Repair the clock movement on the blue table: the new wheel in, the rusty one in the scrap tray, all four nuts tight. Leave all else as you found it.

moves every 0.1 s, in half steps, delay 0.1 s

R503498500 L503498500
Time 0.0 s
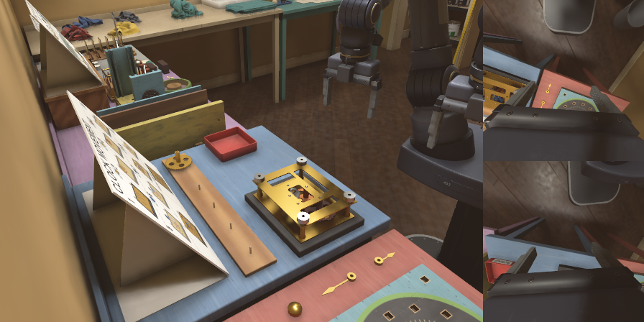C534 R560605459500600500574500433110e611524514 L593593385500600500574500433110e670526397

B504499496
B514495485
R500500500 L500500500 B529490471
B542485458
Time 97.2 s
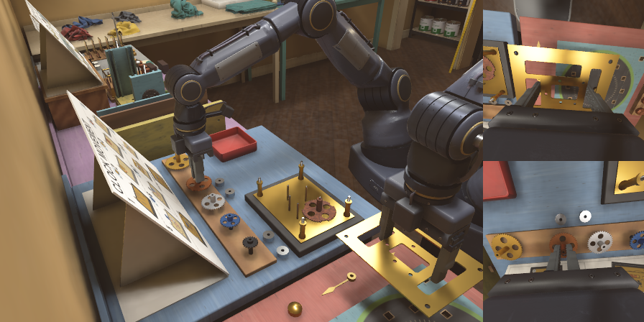C534 R466629425500600500550500413011e533545460 L559615350500600500550500414088e623521380

R503506500
hold
hold
R502500501500500500514
R502500501500500500509
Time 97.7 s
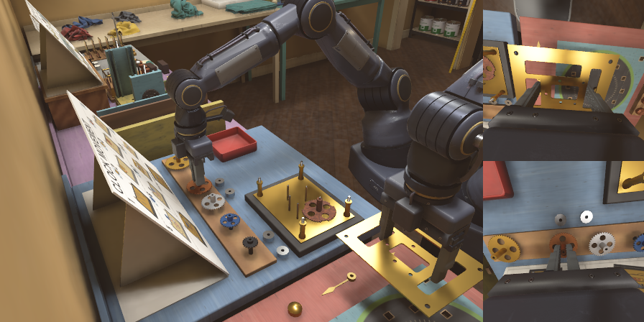C534 R466630425500600500550500413011e533546459 L559615350500600500550500414088e623521380

hold
hold
R502496501
R503488502
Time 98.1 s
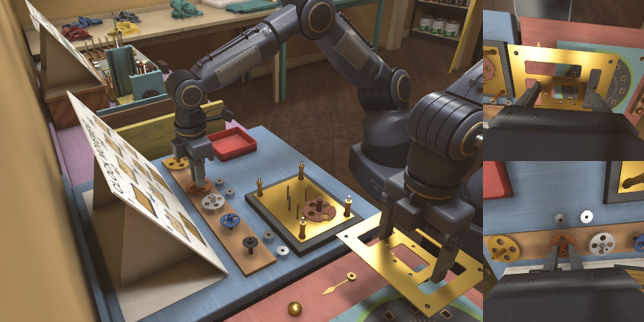C534 R466631425500600500550500413020e532546459 L559615350500600500550500414088e623521380

R502476501
R502458501
R504446501
R515452496e517484497
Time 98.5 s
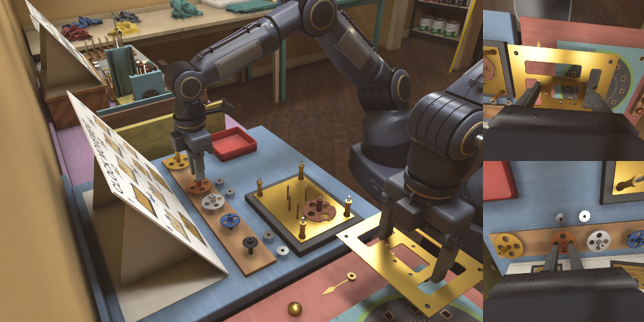C534 R466625425500600500550500413020e533545460 L559615350500600500550500414088e623521380

R531468488e524482495
R559482477e537472497
R585492465
R609496456
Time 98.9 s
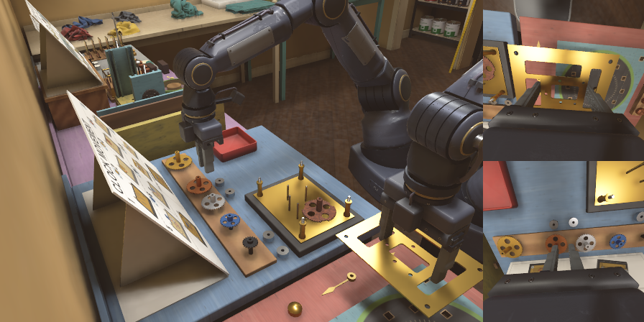C534 R475619422500600500550500413020e539540460 L559615350500600500550500414088e623522380

R624498449
R627498449
R629500449
R631500447
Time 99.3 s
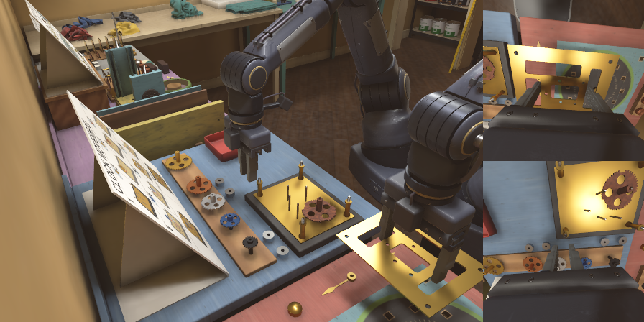C534 R500619411499600500550501413020e552531461 L559615350500600500550500414088e623522380

R627498449
R615498455
R600498462
R571504475
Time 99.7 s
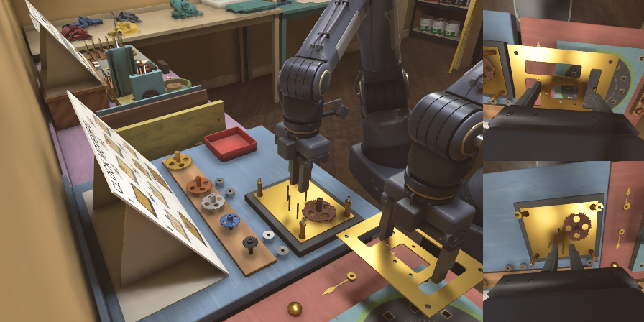C534 R525619401499600500550501413020e563526460 L559615350500600500550500414088e622522380

R543508485
R520508493
R507502498498498499500
R502500501
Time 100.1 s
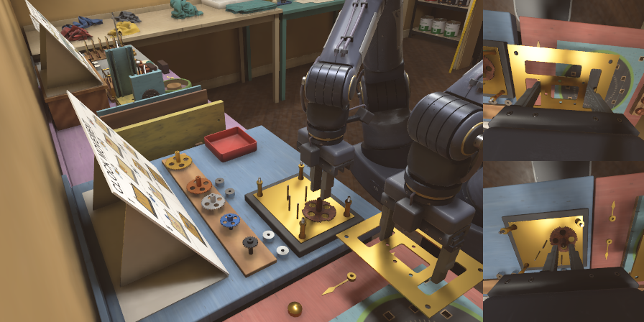C534 R533620398500600501550501413020e567526459 L559615350500600500550500414088e622522380

hold
hold
R503506502
R502516504
R500524503
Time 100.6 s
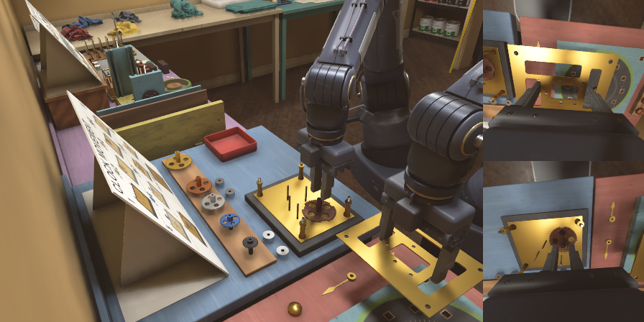C534 R533621398500600500551500414020e567526459 L559615350500600500550500414088e622522380

R500526503
R502522501
R502514501
R502506501
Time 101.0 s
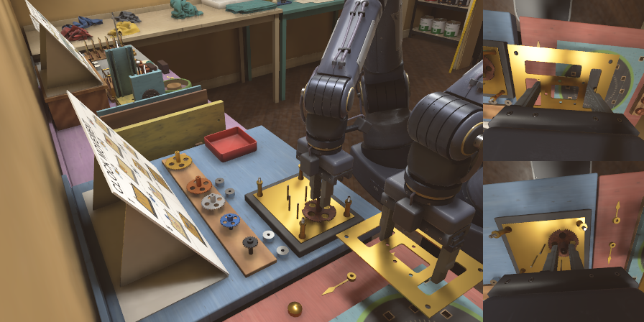C534 R533626398500600500551500414020e566527457 L559615350500600500550500414088e622522380

R500502503
hold
R500500503500500500480
hold
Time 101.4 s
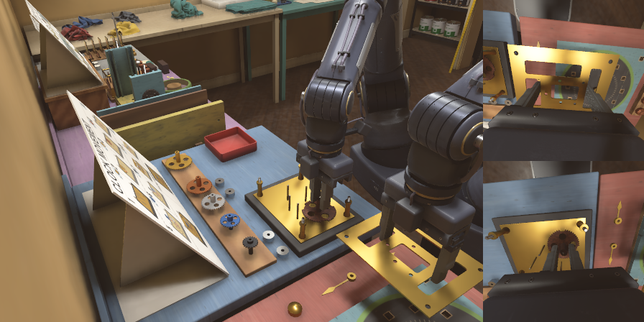C534 R533627398500600500551500414020e566527456 L559615350500600500550500414088e622522380

hold
hold
hold
hold
hold
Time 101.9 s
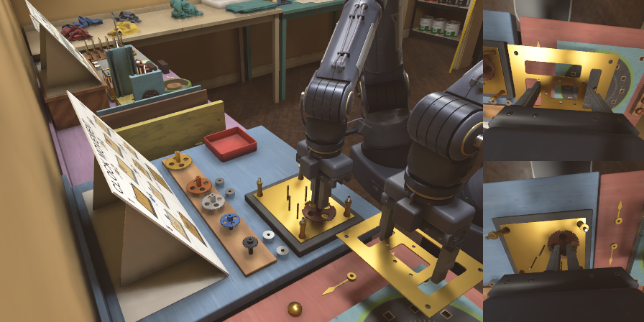C534 R533627398500600500551500414011e566527456 L559615350500600500550500414088e622522380

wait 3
R502486501
R502470501
R502448501
R502434501
R502440501
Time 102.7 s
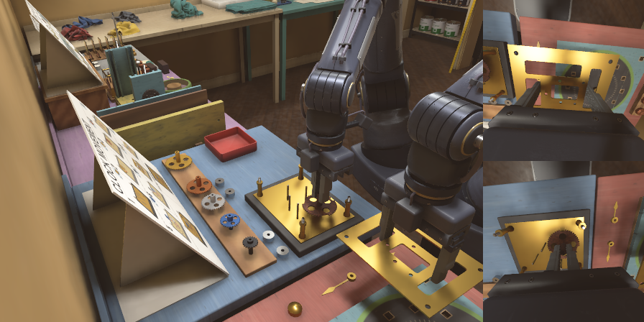C534 R533622398500600500551500414011e567526458 L559615350500600500550500414088e622522380

R500458503
R495480514
R485492527
R471498550e497492525
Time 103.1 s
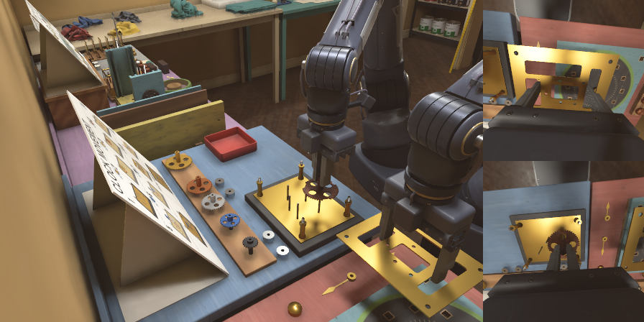C534 R533613399500600500551500414011e568524462 L559615350500600500550500414088e622522380

R455498571
R444498590
R437500603
R436498607
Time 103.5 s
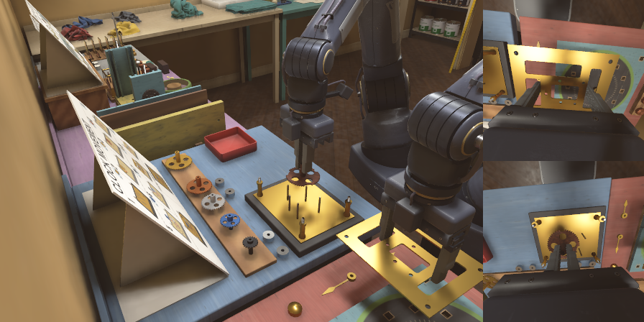C534 R524613412500600500551500414011e566523470 L559615350500600500550500414088e622521380

R435498609
R435498606
R434498608
R434498608
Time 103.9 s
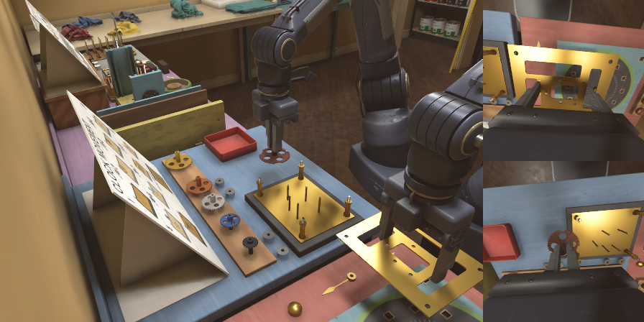C534 R510613434500600500551500414011e563522482 L559615350500600500550500414088e622521380

R436500604
R435506606
R436516607
R443530595
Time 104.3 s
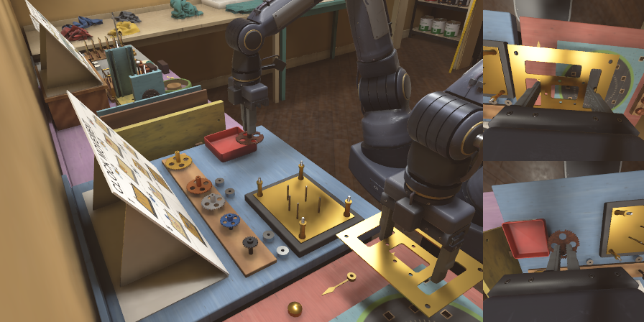C534 R496614456500600500551500414011e560523488 L559615350500600500550500414088e622521380

R451538581
R466534557
R480522535
R493510517
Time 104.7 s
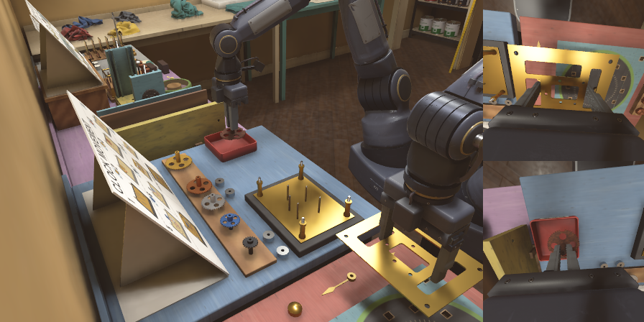C534 R485621473501600500551500414011e553526489 L559615350500600500550500414088e622521380

hold
R502498501
hold
hold
hold
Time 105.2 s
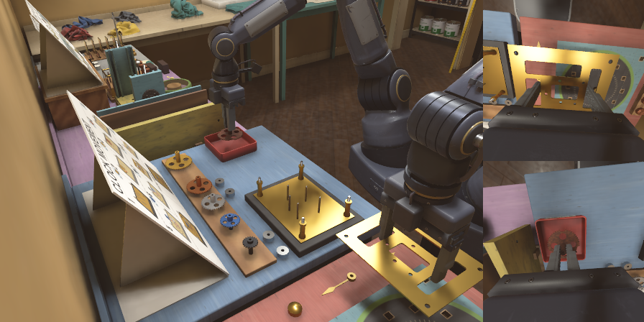C534 R484622475500600500551500414011e552527489 L559615350500600500550500414088e622521380

R500508503500502500500
R499518504
R500530503e486508485
R502532501
R502530501
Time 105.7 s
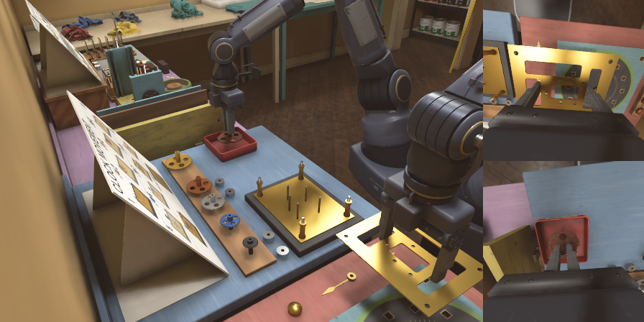C534 R483626476500600500550500413011e550528487 L559615350500600500550500414088e622521380

R502524501
R503514500
R503506500
hold
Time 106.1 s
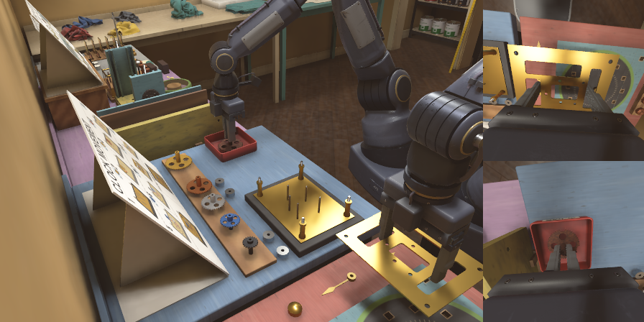C534 R483632476500600500550500413011e548529486 L559615350500600500550500414088e622522380

hold
hold
R500500500500500500515
R502500501500500500509
hold
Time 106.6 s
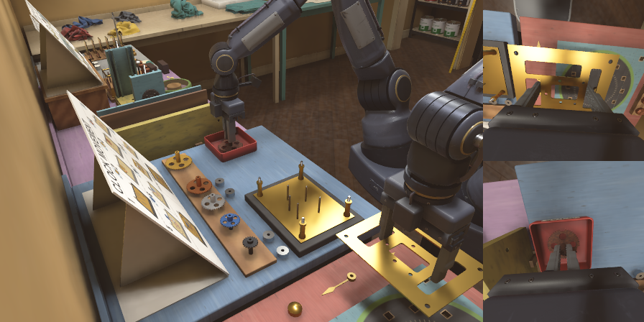C534 R483632476500600500550500413011e548529485 L559615350500600500550500414088e622522380

hold
R503490500
R503472500
R495460496
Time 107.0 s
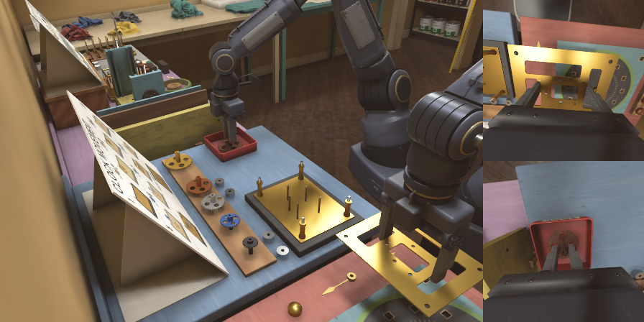C534 R483631476500600500550500413020e548529486 L559615350500600500550500414088e622522380

R485456489
R465466477
R441482462
R419496448
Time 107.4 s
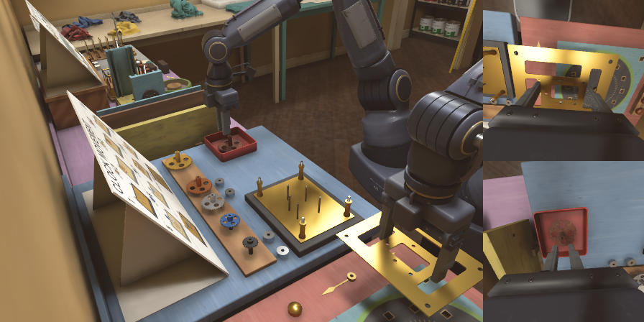C534 R478623473500600500550500413020e548529485 L559615350500600500550500414088e622522380

R405500440
R403500439
R413500443
R430498454
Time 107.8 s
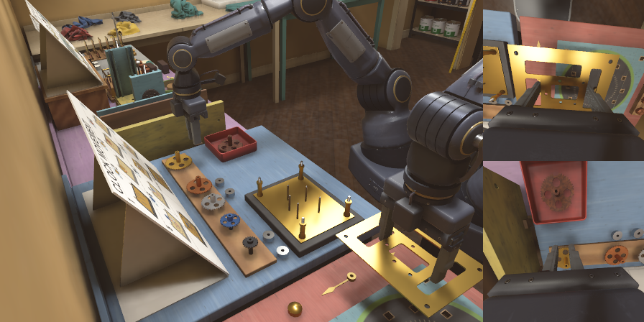C534 R459623460501600500550500413020e534540475 L559615350500600500550500414088e622522380

R454498471
R476498485
R492498494
hold
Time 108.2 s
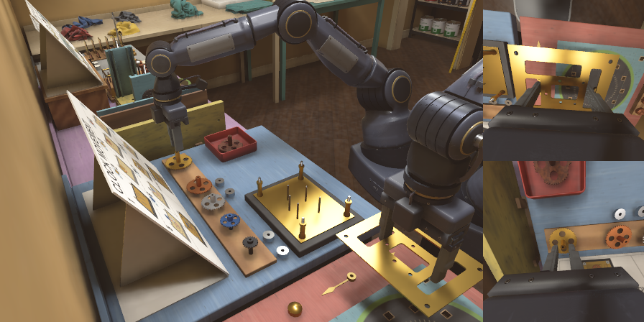C534 R450624455501600500550500413020e525550470 L559615350500600500550500414088e623522380

hold
R499506502
R499514502
R499522502
R502526501
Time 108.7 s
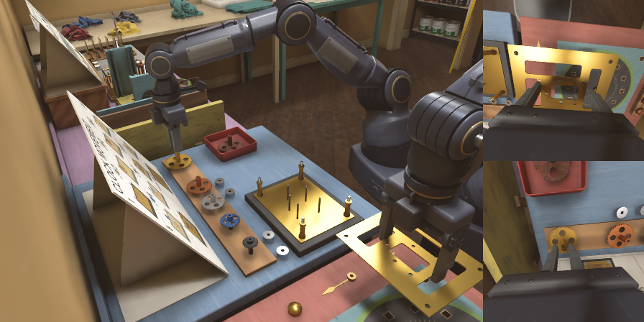C534 R449625455500600500550500413020e525551469 L559615350500600500550500414088e623522380

R503522500
R503514500
R503506500
R502502501
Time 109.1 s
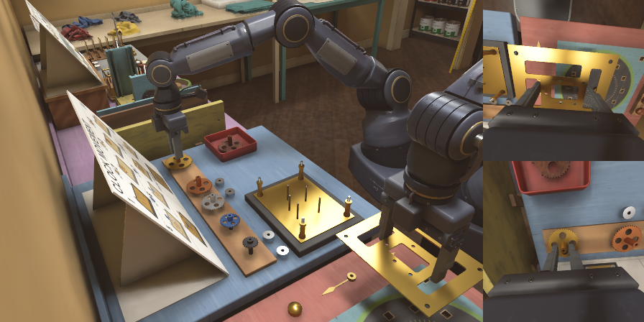C534 R449630455500600500550500413020e524552469 L559615350500600500550500414088e623522380

hold
R502498501499500502480
hold
R503498500
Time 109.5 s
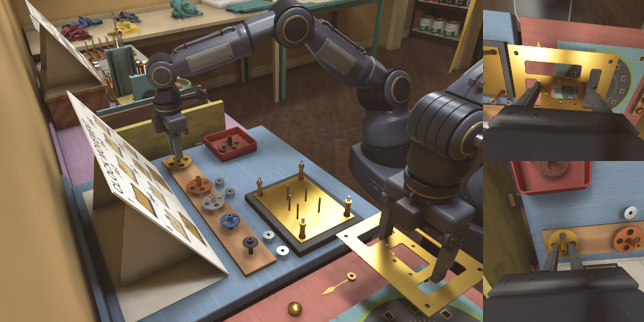C534 R449630455500600500550500413020e524552469 L559615350500600500550500414088e623522380

hold
hold
hold
hold
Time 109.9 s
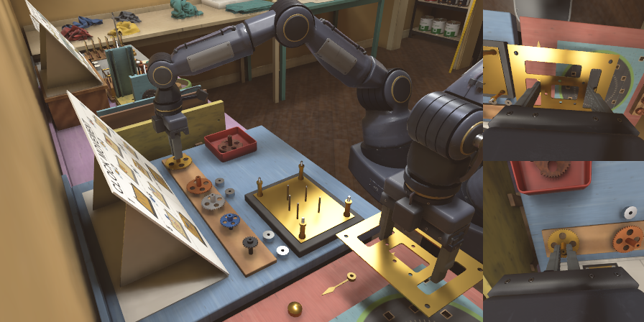C534 R449630455500600500550500413011e524552469 L559615350500600500550500414088e623522380

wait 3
R502484501
R502466501
R502440501
R506426499
R515432493
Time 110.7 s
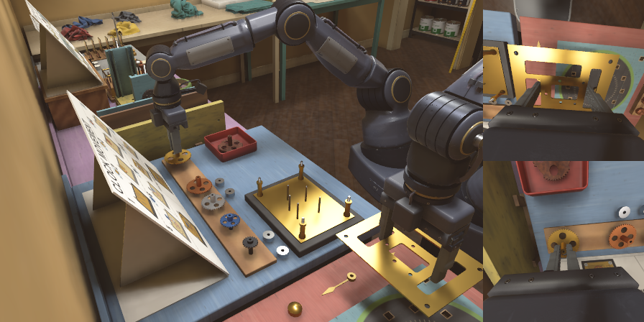C534 R449624455500600500550500413011e525550470 L559615350500600500550500414088e623522380

R527452483
R553476465e539462484
R578490448
R600496435
